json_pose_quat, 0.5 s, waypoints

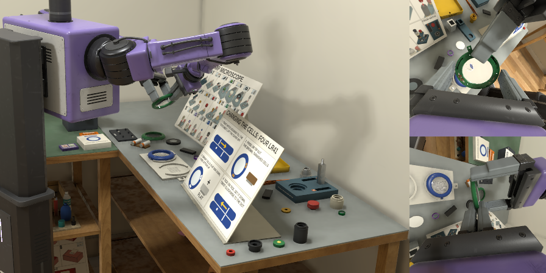R 466 -27 228, 6 70 -71, 6 70 71, 9. L 451 8 211, -6 -70 -71, -93 -22 30, 94. Base. Camera -912 -1469 742, 69 65 -31, 69 -72 4
{"right": {"position": [0.466, -0.027, 0.228], "rotation": [0.017, 0.041, 0.923, 0.382], "gripper": 0.009}, "left": {"position": [0.451, 0.008, 0.211], "rotation": [0.332, 0.757, -0.529, 0.190], "gripper": 0.094}, "base": [0.000, 0.000, 0.000]}

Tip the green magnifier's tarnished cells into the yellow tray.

{"right": {"position": [0.465, -0.027, 0.229], "rotation": [0.017, 0.042, 0.923, 0.382], "gripper": 0.000}, "left": {"position": [0.449, 0.028, 0.221], "rotation": [0.333, 0.757, -0.529, 0.190]}}
